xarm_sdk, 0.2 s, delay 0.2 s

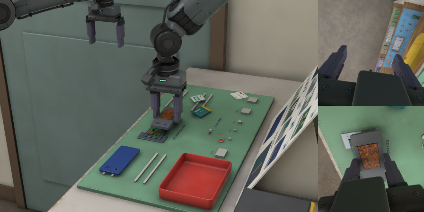R 172 -307 50, 0 0 -100, 2 -100 0, 49. L 463 17 126, 0 0 -100, 0 -100 0, 94. Base. Camera -965 -754 661, 83 34 -43, 37 -93 -2
right.set_servo_cartesian([172.5, -307.3, 49.8, 179.8, 0.0, 1.1])
right.set_gripper_position(444)
left.set_servo_cartesian([462.9, 16.7, 126.4, 180.0, 0.0, 0.0])
left.set_gripper_position(850)
base.move(0.0, 0.0, 0.0)

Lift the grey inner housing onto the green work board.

right.set_servo_cartesian([179.5, -314.4, 52.3, 179.8, 0.0, 1.1])
right.set_gripper_position(354)
base.move(-0.1, -0.1, 0.0)
